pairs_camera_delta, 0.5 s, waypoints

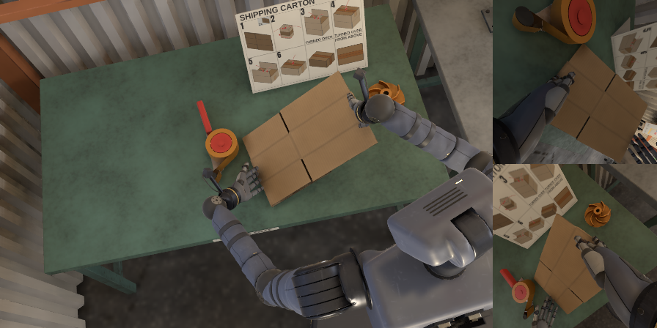R 254 -134 1556, -72 26 65, 58 -29 76, 34, tips 56 104 74, 26 141 100, 8 165 85, -15 157 78, -39 121 88. L 65 23 1677, 90 -43 6, 10 8 -99, 31, tips 55 -104 74, 26 -141 101, 6 -160 94, -16 -149 93, -39 -122 87. Base. Camera 1674, -12 -37 -92

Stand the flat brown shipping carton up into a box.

R: position x=-38 y=+10 z=+3 rotation rx=+2.4 ry=+5.0 rz=-0.6 grip=-19 thumb thumb_x=+0 thumb_y=+0 thumb_z=+0 index index_x=+1 index_y=+3 index_z=-4 middle middle_x=-7 middle_y=-39 middle_z=+39 ring ring_x=-5 ring_y=-33 ring_z=+37 little little_x=-1 little_y=+2 little_z=-3 | L: position x=-12 y=+6 z=+2 rotation rx=+2.9 ry=-0.4 rz=-3.8 grip=-10 thumb thumb_x=+0 thumb_y=+1 thumb_z=+0 index index_x=+1 index_y=-3 index_z=-4 middle middle_x=-5 middle_y=+22 middle_z=+22 ring ring_x=-2 ring_y=+12 ring_z=+13 little little_x=+0 little_y=-2 little_z=-3 | base forward=+0 left=+0 turn_left=+0.0
